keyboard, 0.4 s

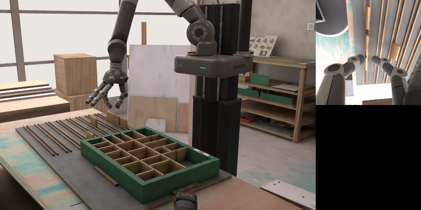R -216 391 1551, -8 99 -7, -81 -11 -58, 17, tips 0 -21 176, 30 125 157, 0 19 178, -30 123 158. Base. Camera 502, 0 25 97, 100 0 0

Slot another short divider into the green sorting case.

> f12 w1
